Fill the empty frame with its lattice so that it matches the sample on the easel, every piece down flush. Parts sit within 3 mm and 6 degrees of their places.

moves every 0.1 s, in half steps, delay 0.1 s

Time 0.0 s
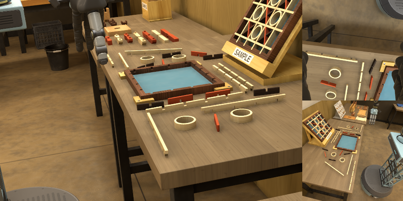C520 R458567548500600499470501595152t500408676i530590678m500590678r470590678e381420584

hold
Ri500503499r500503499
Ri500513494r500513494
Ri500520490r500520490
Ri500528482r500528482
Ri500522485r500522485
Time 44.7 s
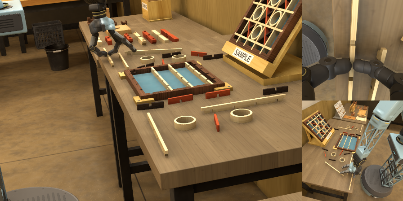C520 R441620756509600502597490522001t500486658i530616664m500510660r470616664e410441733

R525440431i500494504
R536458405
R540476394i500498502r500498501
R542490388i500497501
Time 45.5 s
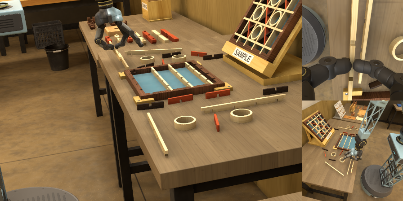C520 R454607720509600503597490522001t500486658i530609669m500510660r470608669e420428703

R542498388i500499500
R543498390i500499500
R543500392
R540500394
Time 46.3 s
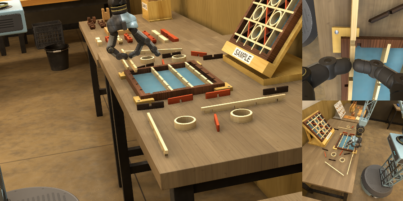C520 R471607675509600502597490523001t500486658i530607670m500510660r470608669e434427666

R541506392e516514407
R538514397e516520414
R534522409e520526426
R524530439e523530452
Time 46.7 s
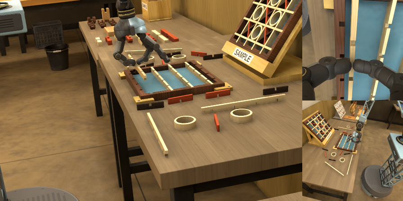C520 R479609652509600502597491523001t500486658i530607670m500510660r470608669e438430646

R514532468e524528478
R504524489e517520497
Re507508505
hold
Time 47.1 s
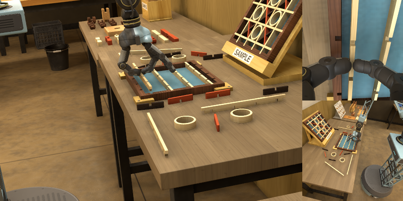C520 R482615643509600502597491522001t500486658i530607670m500510660r470608669e442436639

hold
hold
R500500500
R500502498
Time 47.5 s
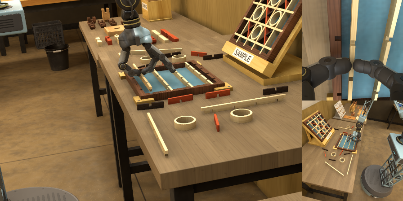C520 R482615643509600502597491522001t500486658i530607670m500510660r470608669e442436639

R502506498
R502508500
R500510502
R498512500
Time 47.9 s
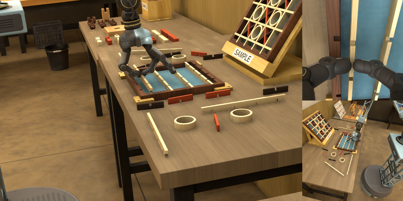C520 R483616643509600502597491522001t500486658i530607670m500510660r470608669e443437639

R498512500
R500510500
R500510500
R500510500
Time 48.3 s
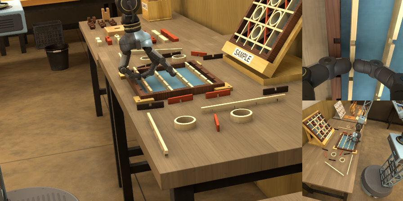C520 R483618643509600502597491522001t500486658i530607670m500510660r470608669e445439640

R500508500
hold
hold
R500500500t500501500m500498499
Rt500501500m500499500
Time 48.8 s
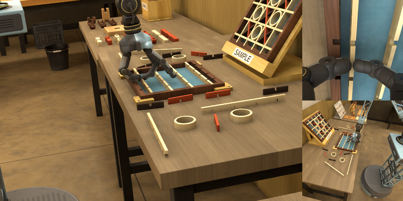C520 R483620643509600502597491523001t500486658i530607670m500510660r470608669e446440640

R500498500t500499500m500501500
hold
R500496500t500498500m500502500
R500494502t500496500i500506496m500505500r500506496
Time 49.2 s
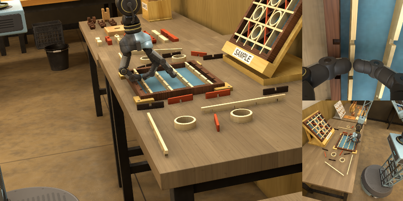C520 R483619643509600502597491523002t500486658i530607670m500511660r470608669e446440640

R497478507t500495500i500512492m500506500r500511492
R494464521i500512491r500512491
R485454556t500498500i500511492r500510493
R477460591i500507494r500506495
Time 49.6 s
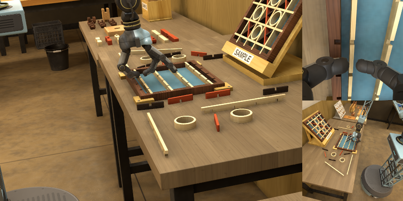C520 R482615645509600502597490522011t500482658i530617663m500516660r470616663e443436641

R471472612r500505496
R470484616i500501499
R467494618e487492591
R469498622i500503497e488496585
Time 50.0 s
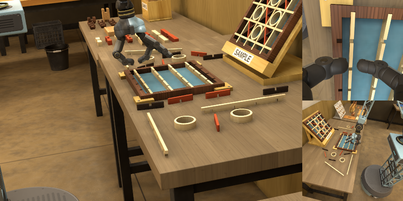C520 R477609666510600502597490522013t500481658i530620661m500517660r470624658e438430659

R467500622i500504496e486500585
R467500620500502500500i500504496e481500588
R467500618i500503497e477502589
R469500618e473504590
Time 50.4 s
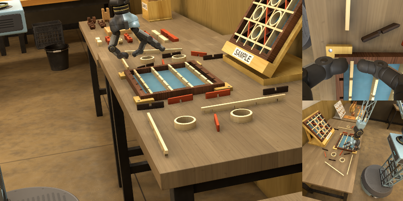C520 R470609691509600502597490522013t500481658i530620661m500517660r470624657e434429678

R467504620e470508592
R466510624i500503497e470514592
R470520614i500503497e477524589
R474534595e487532581
